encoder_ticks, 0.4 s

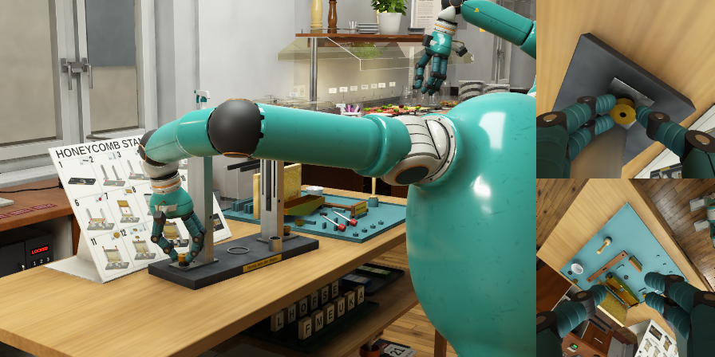R joints 129 94 -79 100 -63 98 62, 428 -320 366, 26 15 -95, -90 40 -18, 38, tips 0 -28 145, 12 27 147, -12 27 147. L joints 63 99 -62 93 -66 72 44, 421 466 53, 3 -23 -97, 80 59 -11, 19, tips 0 18 145, 12 -18 146, -12 -19 146. Torso joints 468. Base. Camera -744 1210 480, 75 -63 -19, -64 -77 0
3514,3113,1144,3182,1335,3160,2754,38,0,-28,145,12,27,147,-12,27,147,2765,3170,1337,3108,1301,2869,2549,19,0,18,145,12,-18,146,-12,-19,146,468,0,0,2048

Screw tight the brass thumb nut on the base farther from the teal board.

3512,3113,1143,3183,1335,3158,2754,38,0,-28,145,12,27,147,-12,28,147,2764,3169,1338,3110,1297,2868,2228,2,0,3,139,12,-7,142,-12,-6,142,469,0,0,2048
